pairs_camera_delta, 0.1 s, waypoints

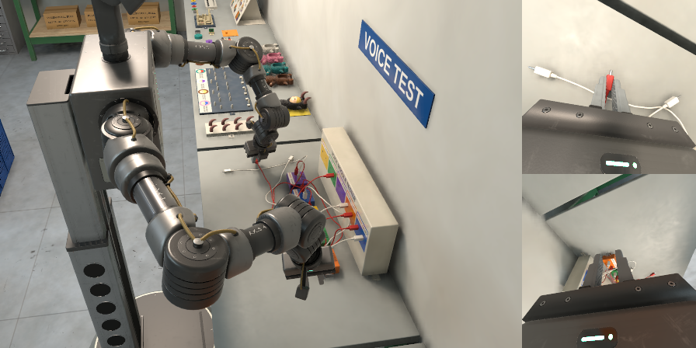R 125 252 1116, 20 58 79, -98 17 12, 24. L -19 -58 1816, -17 44 88, 93 -21 28, 12. Base. Camera 1086, 0 -80 -60

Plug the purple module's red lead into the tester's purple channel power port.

R: position x=+1 y=+0 z=-1 | L: position x=+45 y=-16 z=-99 rotation rx=-8.4 ry=+16.6 rz=+12.9 grip=-12 | base forward=+0 left=+0 turn_left=+0.0
